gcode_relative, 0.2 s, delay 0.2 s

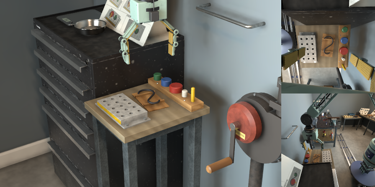R 889 11 152, 0 0 -100, 99 -15 0, 176. Camera -7 -1423 858, 45 77 -45, 85 -52 -3

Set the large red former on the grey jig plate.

G91 G1 X32.9 Y-8.9 Z-24.8 A0.0 B0.0 C0.0 S127.5
